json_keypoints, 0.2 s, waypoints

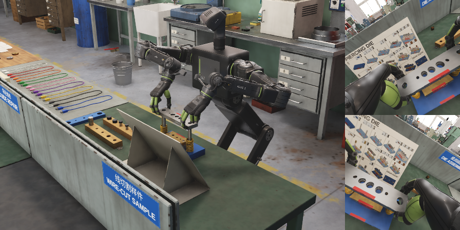R 498 96 172, 0 18 -98, 100 -4 -1, 50, tips 15 13 125, 24 78 126, 7 78 125, -10 43 56, -22 42 51. L 501 298 172, -2 -18 -98, -100 6 1, 50, tips 15 -16 125, 23 -80 125, 6 -80 126, -10 -43 56, -22 -42 51. Base. Camera 1590 1516 939, -58 -71 -41, -77 64 -3
{"right": {"points": [497.6, 74.9, 290.4, 462.7, 97.5, 172.6, 532.3, 95.0, 172.1], "thumb": [14.8, 13.4, 124.7], "index": [23.8, 77.8, 125.7], "middle": [6.7, 78.0, 125.3], "ring": [-10.0, 43.1, 55.7], "little": [-21.8, 41.9, 51.1]}, "left": {"points": [503.8, 319.0, 290.3, 466.5, 299.7, 172.6, 536.0, 295.6, 171.9], "thumb": [15.2, -15.6, 124.6], "index": [23.2, -80.3, 125.5], "middle": [6.1, -80.0, 125.6], "ring": [-10.1, -42.8, 55.8], "little": [-22.0, -42.3, 50.8]}, "base": [0.0, 0.0, 0.000]}

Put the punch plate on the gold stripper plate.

{"right": {"points": [499.9, 69.8, 288.1, 473.3, 92.1, 170.0, 528.5, 90.6, 170.2], "thumb": [18.7, 54.4, 112.6], "index": [21.6, 55.9, 120.7], "middle": [5.7, 57.0, 118.8], "ring": [-10.2, 43.4, 55.4], "little": [-21.4, 41.7, 51.3]}, "left": {"points": [503.8, 318.6, 287.8, 474.0, 298.7, 170.0, 528.9, 295.5, 169.5], "thumb": [16.8, -55.2, 111.6], "index": [21.6, -58.6, 121.4], "middle": [5.5, -59.7, 120.0], "ring": [-10.2, -43.1, 55.7], "little": [-21.6, -42.3, 50.7]}, "base": [0.2, 0.2, 0.000]}
